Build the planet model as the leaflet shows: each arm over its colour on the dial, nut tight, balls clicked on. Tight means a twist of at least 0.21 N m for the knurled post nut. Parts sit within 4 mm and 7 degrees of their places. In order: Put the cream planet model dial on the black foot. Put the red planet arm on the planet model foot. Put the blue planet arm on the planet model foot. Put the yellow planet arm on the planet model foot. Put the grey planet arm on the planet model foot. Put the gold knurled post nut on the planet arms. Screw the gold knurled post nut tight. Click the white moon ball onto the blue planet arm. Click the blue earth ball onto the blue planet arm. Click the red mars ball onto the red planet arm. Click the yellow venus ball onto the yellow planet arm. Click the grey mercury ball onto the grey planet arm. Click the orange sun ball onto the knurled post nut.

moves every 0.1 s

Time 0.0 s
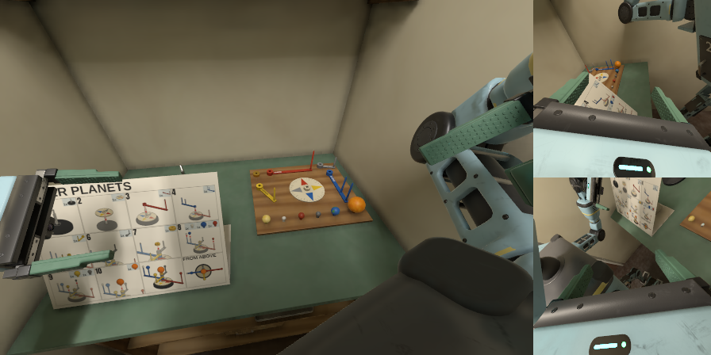C540 R536526274424565502537541583110e585549324 L444560293592521533523540411110e406609228 E473540

hold
L506508499499500497500
L515521497497499493500
L523531495496499489500
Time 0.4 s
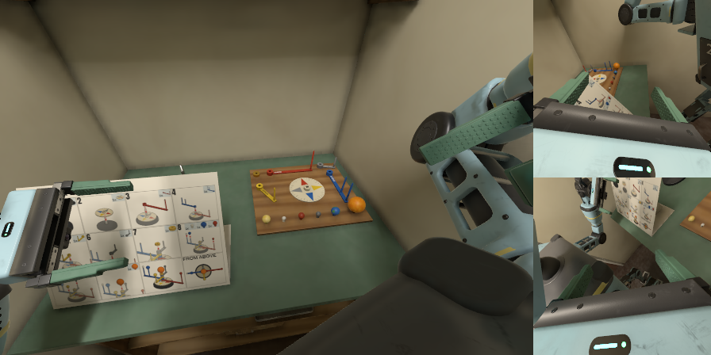C540 R536526274424565502537541583110e585549324 L449566292593516533526536410110e409613225 E473540

L528535491495498487500
L531536488494497485500e542535464
L532535485494497485500e547532459
L532531482494496484500
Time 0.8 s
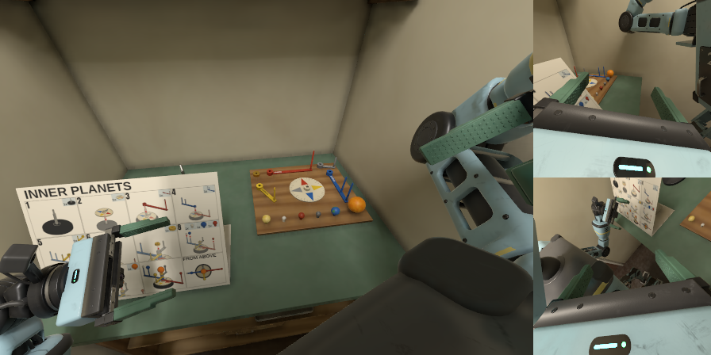C540 R536526274424565502537541583110e585549324 L462582287593498537537521409110e427628210 E473540

L531527480493495484500
L529523478493495484500
L527519478493495485500
L525515478492494485500e547501454
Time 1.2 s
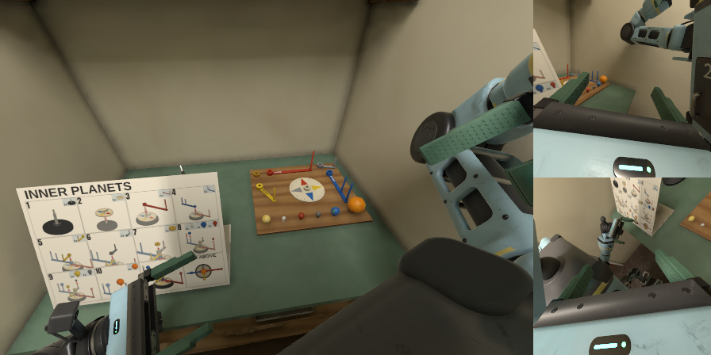C540 R536526274424565502537541583110e585549324 L475591277587481546547501412110e447634188 E473540

L522512478492493485500e548496454
L518509481493493487500e540492459
L513506485494495490500e525490466
L508503490496497494500e510493477
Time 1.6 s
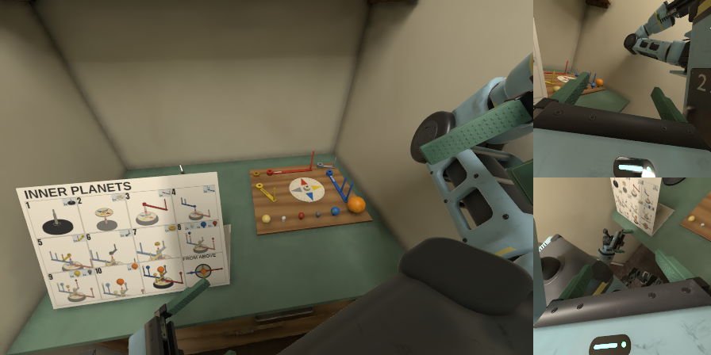C540 R536526274424565502537541583110e585549324 L482595270578471556553484417110e464631170 E473540

L503501496498499498500
hold
hold
hold
B501501505
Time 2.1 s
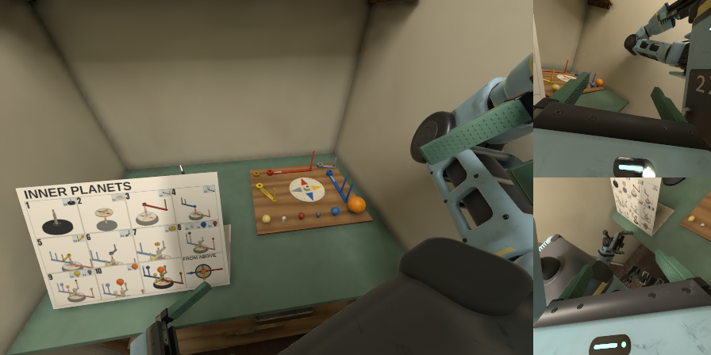C540 R536526274424565502537541583110e585549324 L482595269577471556554482417110e464630168 E473540

B504504517
B509509534
L498501501 B512513549
B515516560
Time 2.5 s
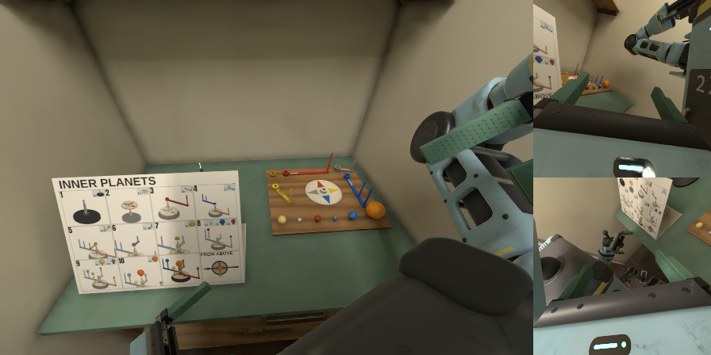C540 R536526274424565502537541583110e585549324 L482595269577471556554483417110e464630168 E473540

B516518565
B516518566
B515516563
B513514555
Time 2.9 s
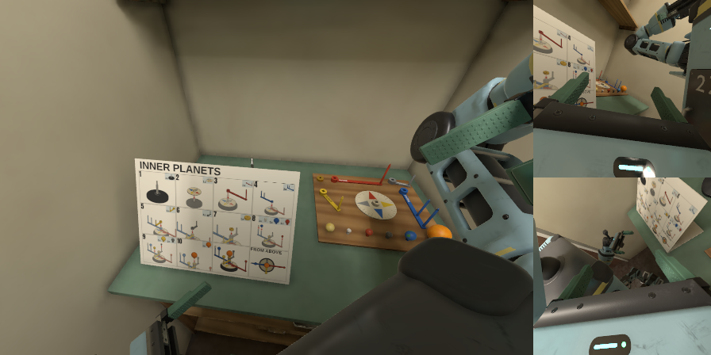C541 R536526274424565502537541583110e586549324 L482595269577471556554482417110e465630168 E473540

B510511542
B506507526
B502502510
hold
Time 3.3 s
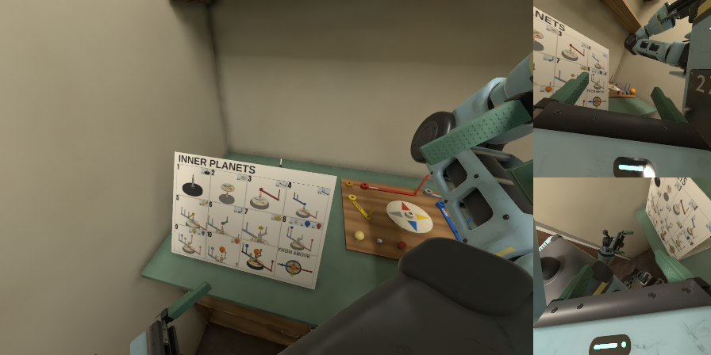C540 R536526274424565502537541583110e586549324 L482595269577471556553482417110e465630168 E473540

hold
hold
hold
hold
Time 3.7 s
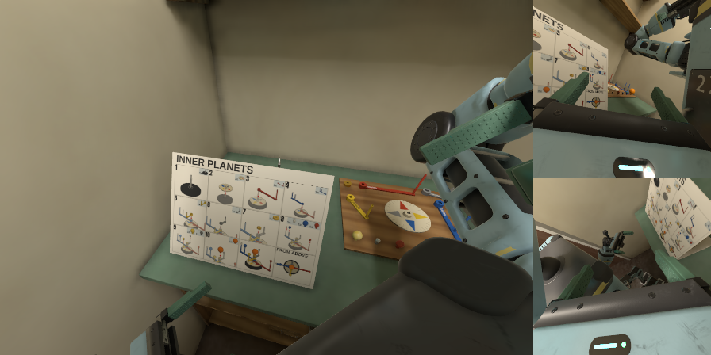C540 R536526274424565502537541583110e585549324 L482595269577471556554482417110e465630168 E473540

hold
R500499501500500501500
R496494507498500505500e506511499
R493488515495500510500e512521496
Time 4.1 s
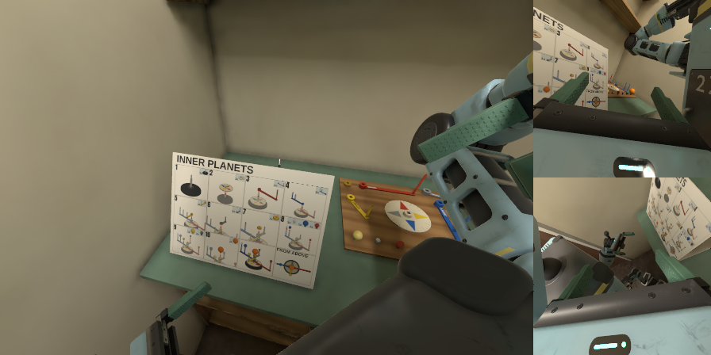C540 R536525276422563501536543583110e586550324 L482595269577471556554483417110e464630168 E473540

R493484523494501514500e516529494
R493483529494503516500e520531490
R495483534495505517500e523532487
R498485539496507517500e521530485
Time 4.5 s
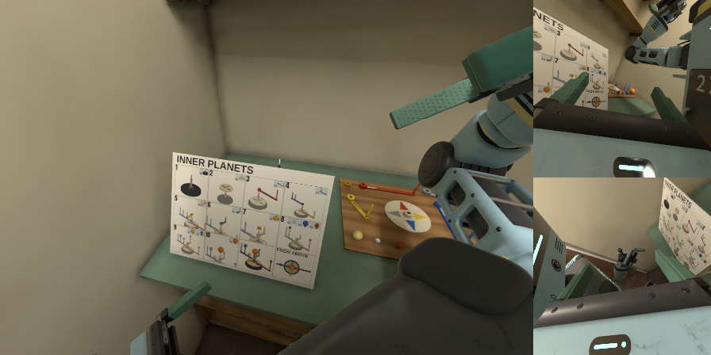C540 R533518287410543499527557577110e594563320 L482595269577471556554483417110e464630168 E473540

R502488543497509516500e509531489
R505491546498510514500
R508495549499512513500
R512499551499514512500
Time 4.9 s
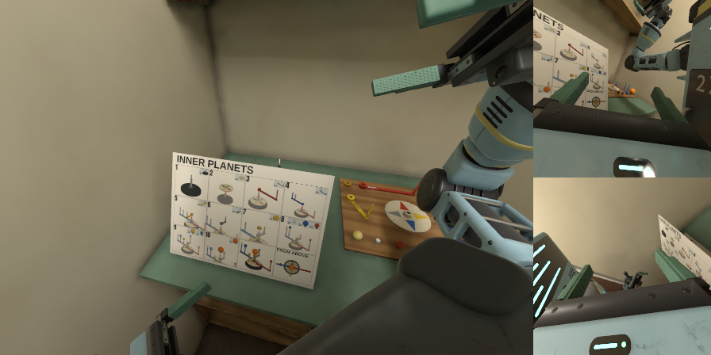C540 R535513307403523511524565572110e596576316 L482595269577471556554483417110e464630168 E473540

R516503552500515510500e494527492
R519507551500516508500e494524492
R522510549500516506500e497522490
R525513548501517504500e499520489
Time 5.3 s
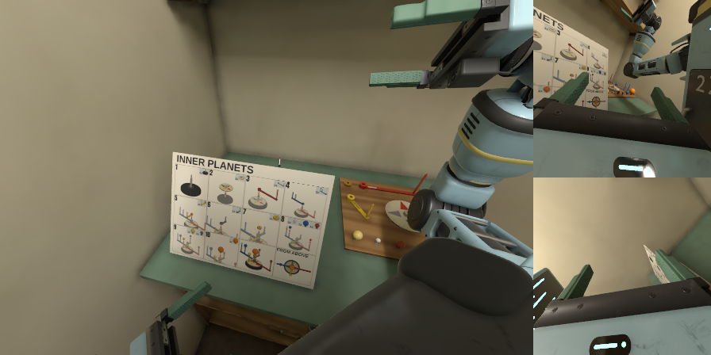C540 R543515329406510533530569566110e594587312 L482595269577471556554483417110e464630168 E473540

R529516546502517502500e501519488
R531519543501517500500e502518488
R533521540501518499500e504516487
R535523537502518497500e505516487
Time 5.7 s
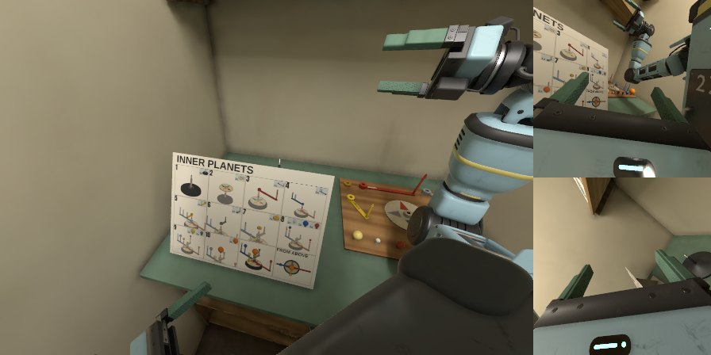C540 R556523349418507556545568557110e595595306 L482595269577471556554483417110e464630168 E473540

R537524534502517496500e505514486
R538525531501517495500e506513486
R540526528501516493500e507511486
R542526525501516492500e508511486
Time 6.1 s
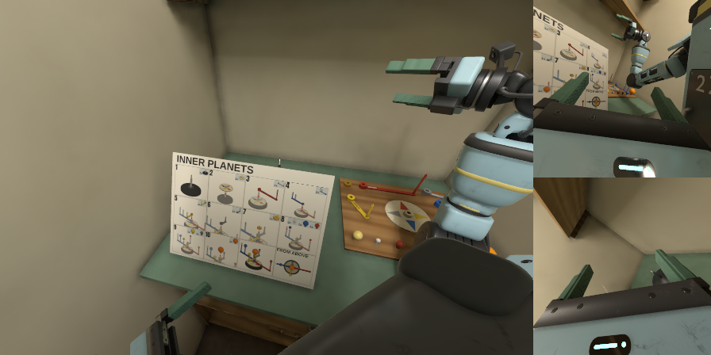C540 R573533363435511575563563545110e598601300 L482595269577471556554482417110e464630168 E473540

R543525522501516491500e508510485
R543526518500515490500e508509485
R544525515500515490500
R544525512500514489500
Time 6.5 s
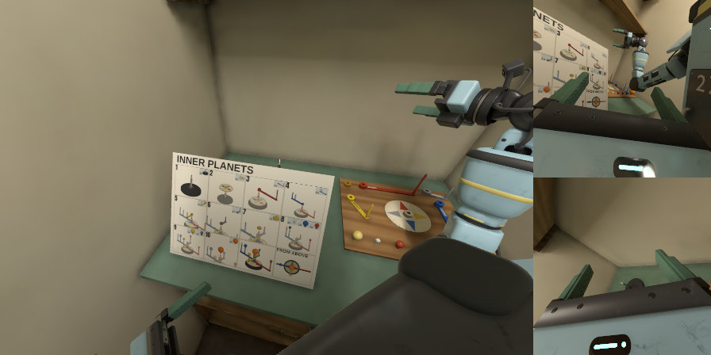C540 R592544371456518588580552529110e601605294 L482595269577471556554483417110e464630168 E473540

R544523509500513488500
R544521507500513487500
R544520504499513487500e508505488
R544519501499512487500e507504488
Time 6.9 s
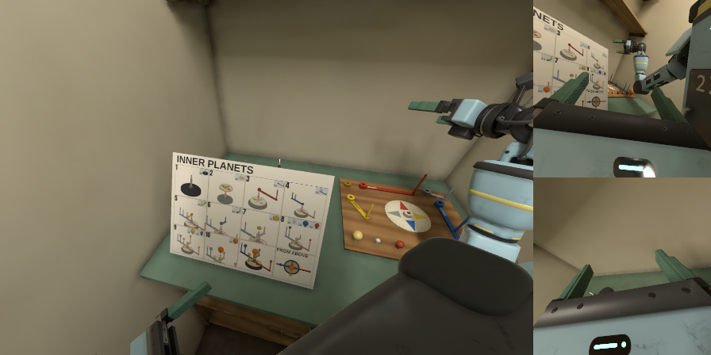C540 R611553375478524594592536512110e606607287 L482595269577471556554482417110e464630168 E473540

R543518499498511486500e509503487
R543516498498511485500e510501486
R542514496498511485500e509501487
R541512494498510486500
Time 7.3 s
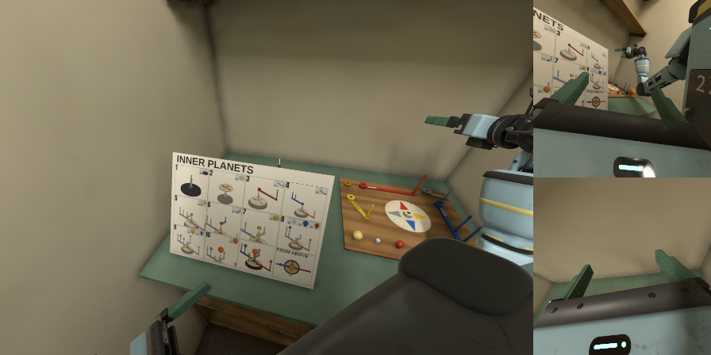C540 R630561374500529596599515495110e610608281 L482595269577471556554483417110e464630168 E473540

R536510494498508487500
R529507494498506489500
R516504496498504494500
hold
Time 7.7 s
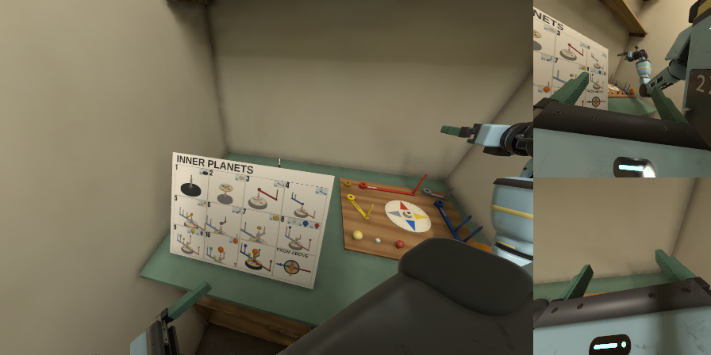C540 R642564372514531594599500486110e613608277 L482595269577471556554483417110e464630168 E473540

hold
hold
hold
R500500500e506498494
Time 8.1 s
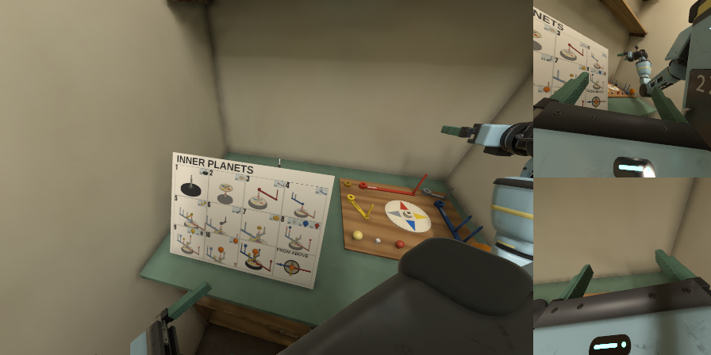C540 R642564372514531594599500485110e613608277 L482595269577471556554483417110e464630168 E473540

Re513495487
R501500500e517493484
Re517492484
Re512494488
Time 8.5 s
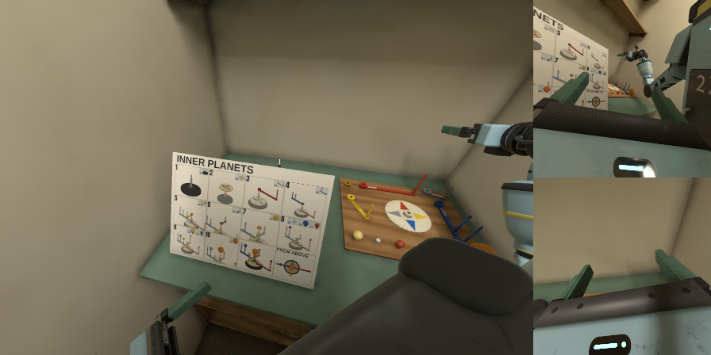C540 R642564372514531594599500485110e619605271 L482595269577471556554482417110e464630168 E473540

hold
R500500500
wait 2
B500500501
B502503510
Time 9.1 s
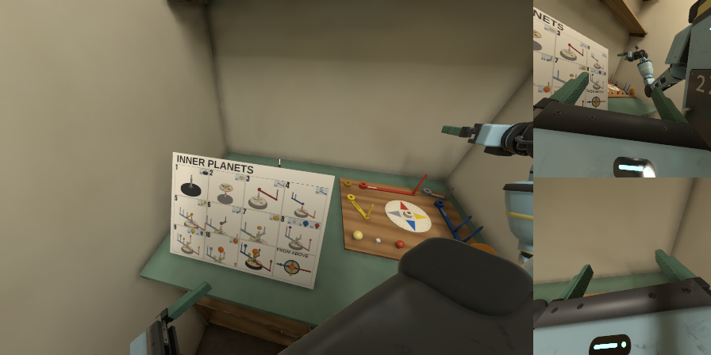C540 R642564372514531594599500486110e621604270 L482595269577471556554483417110e464630168 E473540

B506507526
B510512542
B514516555
B515518563
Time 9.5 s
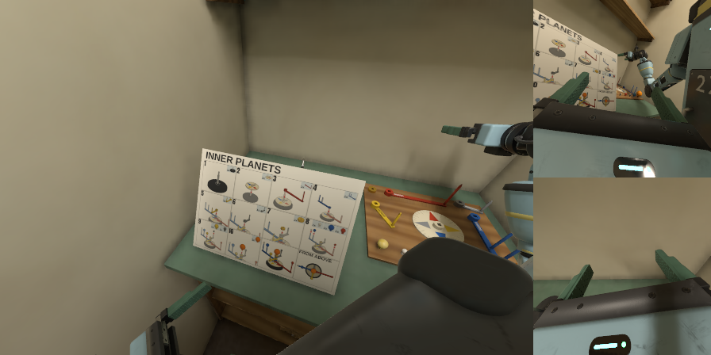C540 R642564372513531594599500486110e620604270 L482595269577471556554483417110e464630168 E473540

B516519567
B515519566
B514517560
B511514549
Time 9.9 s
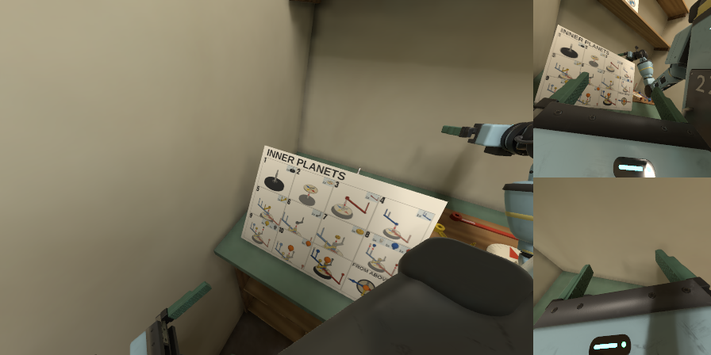C541 R642564372514531594599500485110e621604270 L482595269577471556554482417110e465630168 E473540

B508510534
B504505518
hold
hold
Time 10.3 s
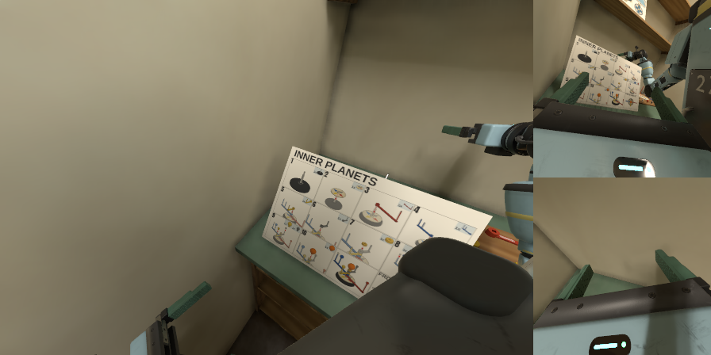C540 R642564372514531594599500485110e621604270 L482595269577471556553482417110e465630168 E473540

hold
hold
hold
hold
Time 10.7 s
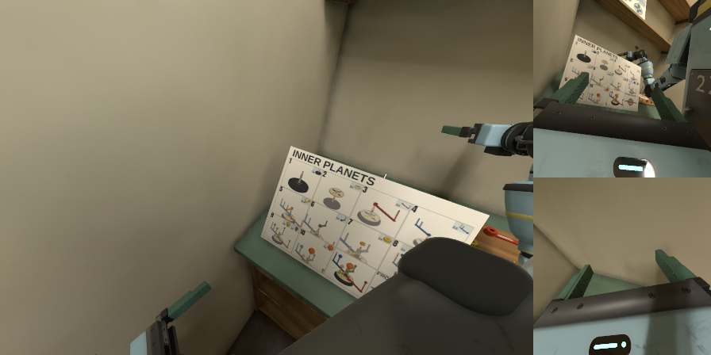C540 R642564372514531594599500486110e621604270 L482595269577471556554483417110e464630168 E473540

hold
E497500
E481499
E452497
E418494
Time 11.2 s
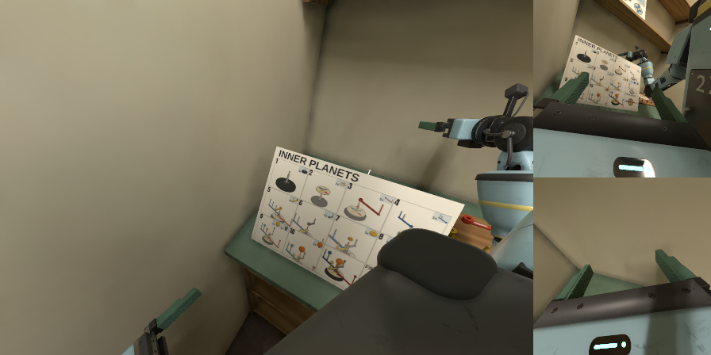C540 R625564387503531595600500497110e615604283 L477595267570471565563482424110e471631164 E467540

E388492
E371491
E368490
E380491
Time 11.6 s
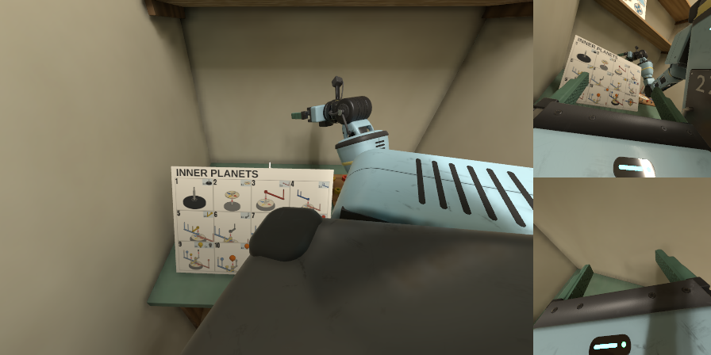C538 R524565427453531583587500549110e569605333 L459596248527471592593483467110e507632157 E436538

E406493
E441496
hold
hold
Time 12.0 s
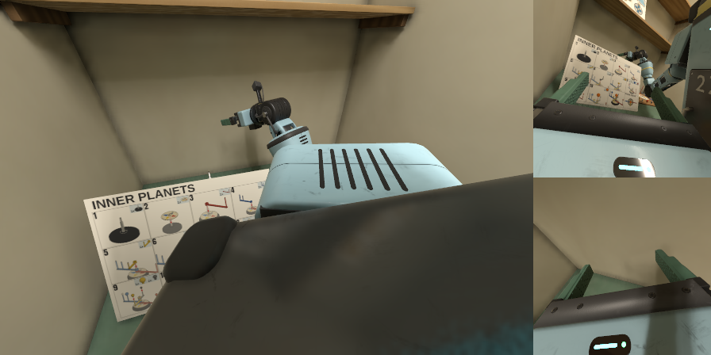C537 R470565426433531568571500570110e538606347 L455597237502471596598483493110e525632161 E421537

hold
hold
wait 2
R514509499498499498460
R528518497495498495460
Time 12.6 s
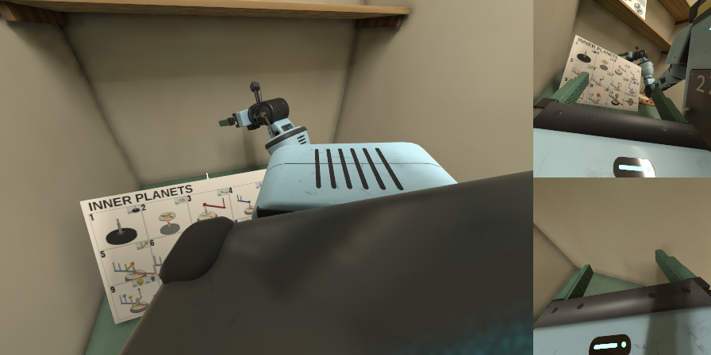C537 R471567426433533567571500571106e539606347 L455597236501471596598482493110e525632161 E420537

R539525496493497493460
R544527495492497493460
R546529495492497492468
R545529495492496492500
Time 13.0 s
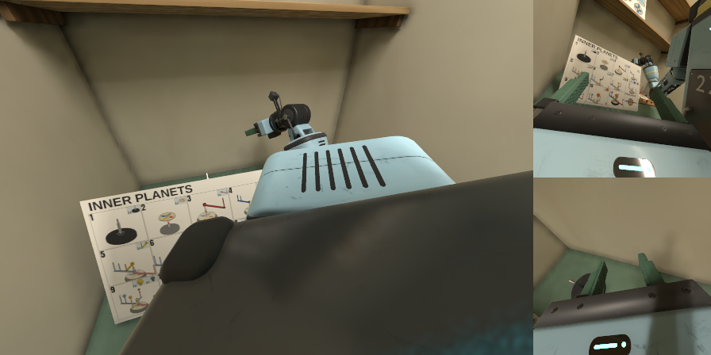C537 R489578424435547560567500574048e548608342 L455597236502471596598483493110e525632161 E420537

R545529496492496492500e518502490
R546529496492497491500e517501490
R546530495492497491500e519499490
R546529495493497491500e520497490
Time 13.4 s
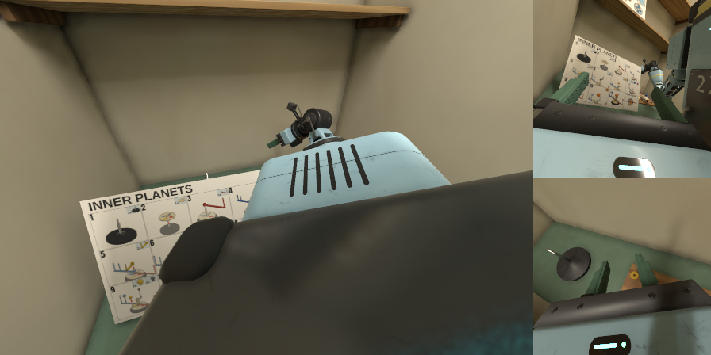C537 R509591422439561550563500577045e556609337 L455596236502471596598483493110e525632161 E420537

R547528495493497491500e520496491
R547528495493497491500e519494492
R546529494493496491500e519493492
R546529494493497491500e518492493
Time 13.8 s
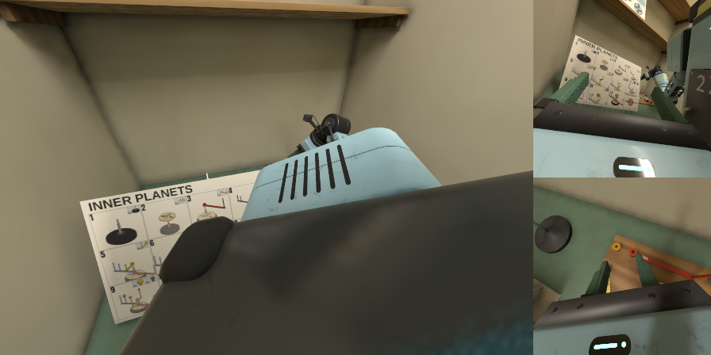C537 R529604420445573540559500581045e564607334 L455597236502471596598483493110e525632161 E420537

R546530495493497491500e518492493
R545531495494497491500e517492494
R543533495494497491500e515493494
R540533495494497492500e511494494
